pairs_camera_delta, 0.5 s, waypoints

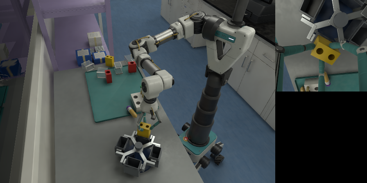R 47 187 1112, -4 73 68, -95 -25 21, 40, tips 0 -23 198, 23 16 199, -24 16 199. Base. Camera 1054, 1 -75 -66

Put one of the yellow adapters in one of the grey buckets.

position x=-1 y=+39 z=+36 rotation rx=-0.1 ry=-0.1 rz=+0.1 grip=-15 thumb thumb_x=+0 thumb_y=+11 thumb_z=-3 index index_x=-28 index_y=-9 index_z=-9 middle middle_x=+28 middle_y=-10 middle_z=-9 | base forward=+0 left=+0 turn_left=+0.0
